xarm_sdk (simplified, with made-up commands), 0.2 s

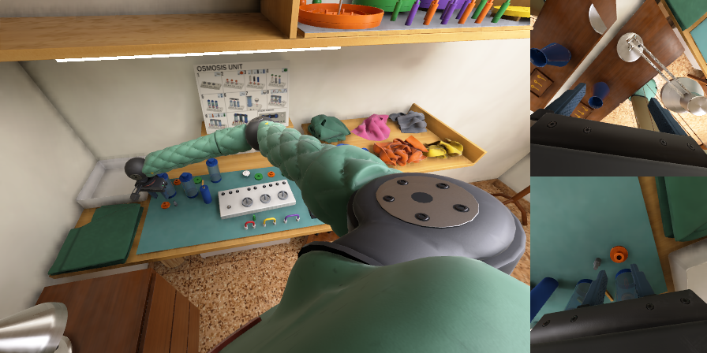R 876 -87 89, 10 -9 -99, 71 71 0, 42. L 470 495 513, 0 0 -100, 0 -100 0, 110. Base. Head -43 46. Camera 122 -49 835, 50 -47 -73, -68 -73 1
right.set_servo_cartesian([876.0, -86.8, 88.5, 179.9, 7.7, 134.9])
right.set_gripper_position(324)
left.set_servo_cartesian([470.0, 495.4, 513.4, 179.8, 0.2, 0.2])
left.set_gripper_position(850)
base.move(0.0, 0.0, 0.0)
head.move(-42.8, 46.3)

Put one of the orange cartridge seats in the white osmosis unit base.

right.set_servo_cartesian([875.6, -84.5, 71.1, 179.9, 7.7, 135.0])
left.set_servo_cartesian([470.1, 495.4, 513.3, 179.8, 0.2, 0.2])
base.move(0.0, -0.1, 0.0)
head.move(-42.7, 46.3)
